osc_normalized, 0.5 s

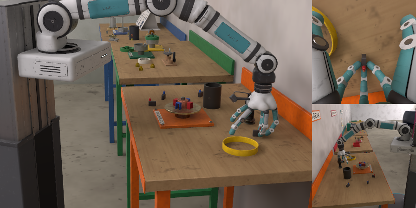R 746 168 20, 1 0 -100, 73 69 0, 92, tips 0 -119 127, 109 -35 131, 9 13 148, -16 22 147, -15 -5 148. Base. Camera 788 -1283 595, -27 91 -32, 96 29 1

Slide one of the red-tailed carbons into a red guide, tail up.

[0.000, 0.000, 0.000, 0.000, 0.000, 0.000, 0.06, 0.000, 0.000, 0.000, 0.000, 0.000, 0.000, -0.027, -0.041, -0.013, 0.000, 0.000, 0.000, 0.047, 0.016, -0.009, 0.000, 0.000, 0.000]
